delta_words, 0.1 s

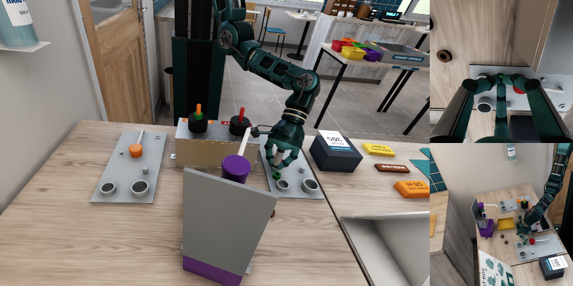R 228 447 472, 0 100 0, 45 0 90, 6, tips 0 -11 153, 10 6 152, -10 6 153. Base. Camera 505, 6 62 78, 100 -10 0

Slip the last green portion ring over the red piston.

R right 1 near 1 tipaway 0 close 1t500500500i500500501m500500500 B500500500
